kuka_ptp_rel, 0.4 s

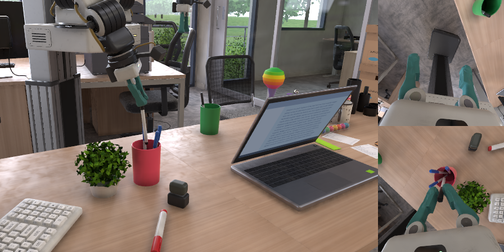R joints 90 62 51 95 -31 43 -44, 388 -480 975, 29 25 -92, 20 -96 -20, 7. L joints -19 2 -8 131 0 47 11, 350 120 1106, 0 0 -100, 0 -100 0, 72. Torso joints 770. Camera 651 -1212 1171, -19 93 -32, 98 21 3

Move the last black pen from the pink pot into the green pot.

R: PTP_REL {A1 -5.22, A2 -10.93, A3 1.97, A4 13.38, A5 1.03, A6 -7.15, A7 11.66}
R: GRIP(0.3)
L: PTP_REL {A1 -0.05, A2 -0.08, A3 0.04, A4 -0.04, A5 -0.04, A6 0.12, A7 0.10}
